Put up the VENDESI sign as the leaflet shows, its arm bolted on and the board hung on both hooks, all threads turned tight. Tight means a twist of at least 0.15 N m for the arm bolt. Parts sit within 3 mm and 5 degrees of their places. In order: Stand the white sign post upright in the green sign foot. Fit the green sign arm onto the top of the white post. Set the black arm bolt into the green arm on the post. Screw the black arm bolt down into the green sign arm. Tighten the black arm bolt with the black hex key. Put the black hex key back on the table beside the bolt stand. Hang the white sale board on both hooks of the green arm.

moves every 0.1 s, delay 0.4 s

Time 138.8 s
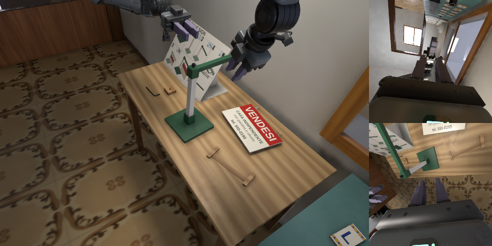C548 R538599389480592533541538417026e485507352 L509589428552510415585502552028e410591530

Le506504509
hold
Le503502505
hold
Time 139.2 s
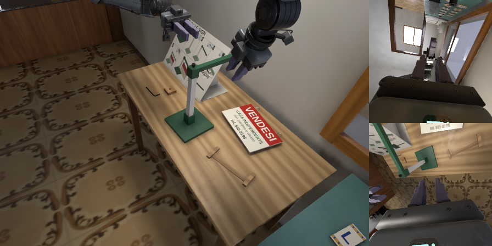C548 R538598388480593531541537417026e484507352 L509589427552510415585502552028e410591530

hold
hold
hold
B495504503
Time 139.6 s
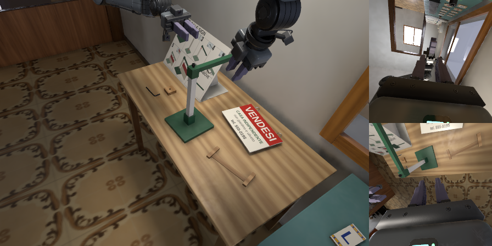C548 R538598388480593531541537417026e484507352 L509589427552510415585502552028e412592532

B486512509
B475520516
B466528522
B459533527
B454537530
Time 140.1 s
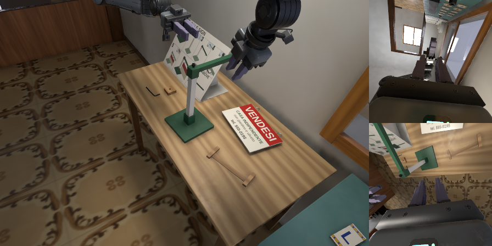C548 R537598389480593531542537417026e484507352 L508589428552510415585502553028e412593533

L499500500 B453538531
B454537530
B458533527
B464528523
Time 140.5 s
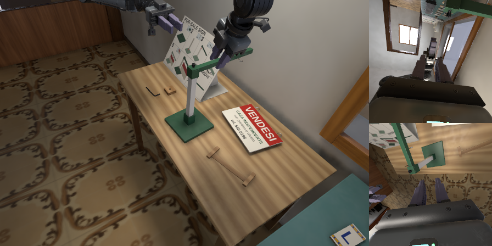C548 R525598405478593530548537420026e476507363 L494589442558510419581502559028e393593538

B473522518
B483514512
hold
hold
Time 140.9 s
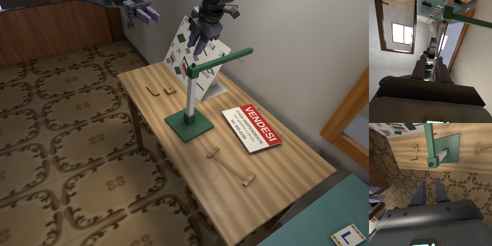C548 R508599424475593528554537425026e464507377 L474589458565510425576502566028e365593544

hold
hold
hold
hold
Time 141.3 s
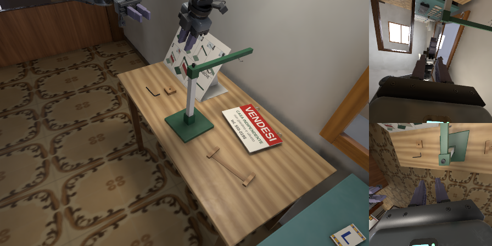C548 R503599429474593527557537426026e458507383 L467589462567510427573502568028e352593546

hold
R501499500500498498500
R502498500499495495500
R505501500498492493500
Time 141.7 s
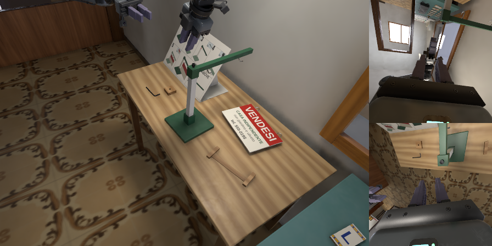C548 R504598429474593527557537426026e459507382 L468589462567510427574502568028e353593546

R508507501497489491500
R509512502496488490500
R510514502495488490500
R510515503495488490500
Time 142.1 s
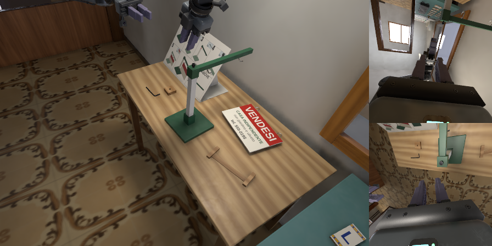C548 R504598429478594525562533429026e458505382 L468589462567510427574502568028e353593546

R509515504494488491500
R507515504493488492500
R506513504492488494500
R504512502493490496500
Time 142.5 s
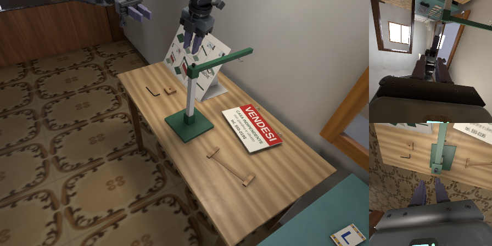C548 R509603429488598515578518440026e459507383 L468589462567510427574502568028e353593546

R502511501495493497500
R500507500497496498500
hold
hold
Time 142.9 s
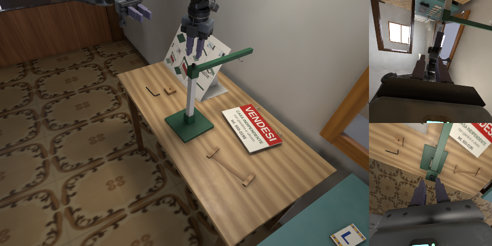C548 R512609431497600502589504454026e462514384 L468589462567510427574502568028e353593546

hold
hold
R500501500500485501496
R500501500500469501500
R500500500501464500500
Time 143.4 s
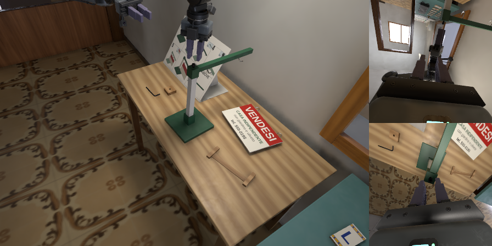C548 R512612431499600499591500458026e463517385 L468589462567510427574502568028e353593546

R500500500501465500500
R500500500500471501500
R500500500500479501500
R500500500500489500500
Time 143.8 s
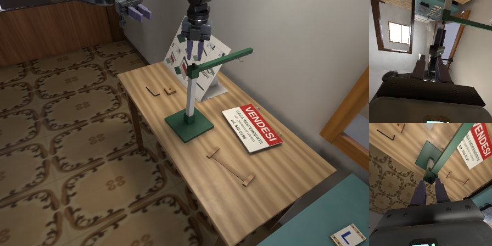C548 R512612431498600498599501487026e464518386 L468589462567510427574502568028e353593546

hold
hold
hold
R500508499501500500500
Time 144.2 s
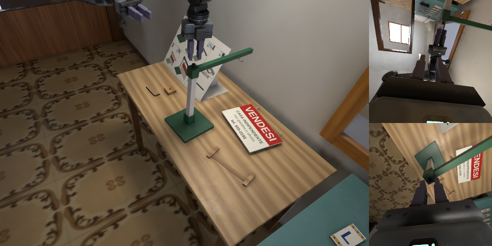C548 R512612431498600498597502525022e464518386 L468589462567510427574502568028e353593546

R500517499
R499517499
R499512500
R500506500
R500502500
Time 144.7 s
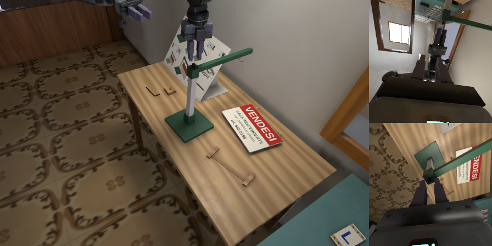C548 R512613431499600499596502527022e463518386 L468589462567510427574502568028e353593546

hold
R500500500500500500478
hold
hold
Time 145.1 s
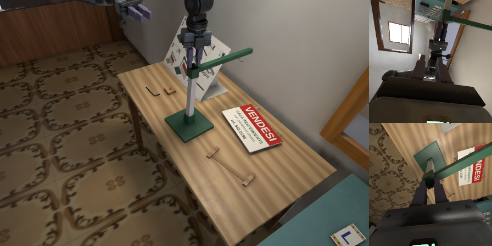C548 R512619431499600499596502527022e464520386 L468589462567510427574502568028e353593546

hold
hold
hold
R500500500500504500500
R500500500500522500500
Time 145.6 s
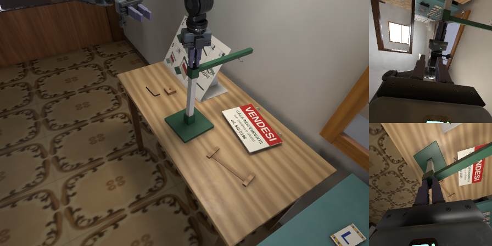C548 R512619431499600499596502527012e464520386 L468589462567510427574502568028e353593546

R500500500500541500500
R500500500499549500500
R500500500499551500500
R500500500499551500500
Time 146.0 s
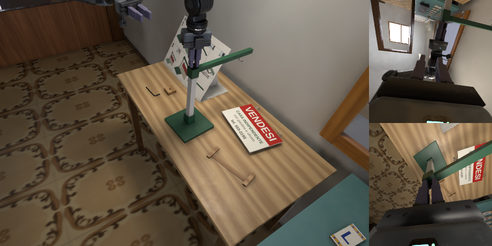C548 R512619431499600499598502520012e464520386 L468589462567510427574502568028e353593546

R500500500499551500500
R500500500499551500500
R500500500499551499500
R500500500499551499500
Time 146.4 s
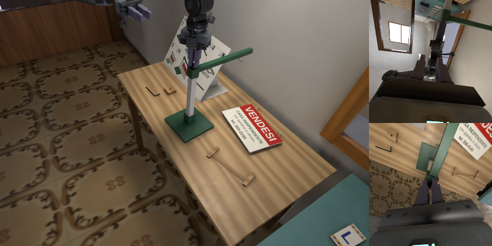C548 R512619431498600499586501449012e464520386 L468589462567510427574502568028e353593546

R500499500499552500500
R500499500499552500500
R500499500499551499500
R500499500499551499500
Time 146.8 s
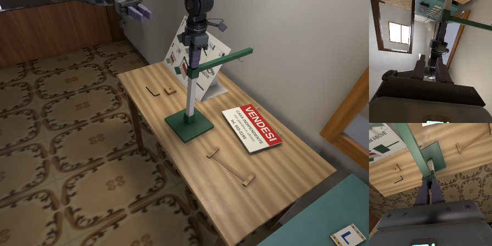C548 R512619431499600499525500403012e464520386 L468589462567510427574502568028e353593546

R500499500499551500500
R500499500499551500500
R500499500499551500500
R501499500499551500500
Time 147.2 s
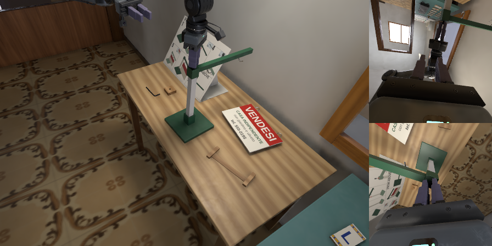C548 R512619431499600499450499414012e464520386 L468589462567510427574502568028e353593546

R501499500499552500500
R500499500499552499500
R500499500499551499500
R501499500499551500500
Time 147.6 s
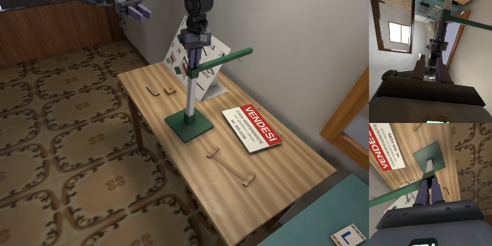C548 R512619431498600499404498474012e464521386 L468589462567510427574502568028e353593546

R501499500499551500500
R501499500499551500500
R500499500499552499500
R500499500499552499500
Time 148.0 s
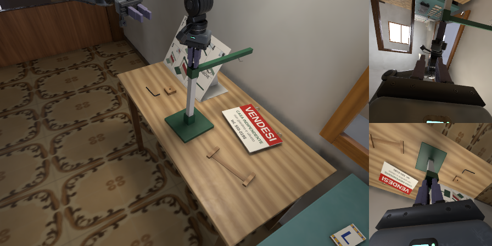C548 R511619431498600499413499549012e463521386 L468589462567510427574502568028e353593546

R501499500499551499500
R501499500499551500500
R501499500500549500510
R501499500500537499500
